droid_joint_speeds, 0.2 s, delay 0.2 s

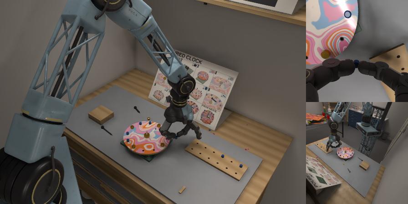R joints -42 39 -22 112 25 33 5, 615 248 947, 1 0 -100, 100 -3 1, 4, tips 0 -15 159, 30 99 175, 0 12 160, -30 95 176. Torso joints 582. Camera 164 -515 1778, 32 74 -59, 92 -39 2

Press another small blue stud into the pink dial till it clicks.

[-0.04, 0.05, 0.04, 0.02, 0.03, -0.08, 0.04, 1.00, 0.000, 0.000, 0.000, 0.000, 0.000, 0.000, 0.000, 0.000, 0.000, 0.000, 0.000, 0.000, 0.000]
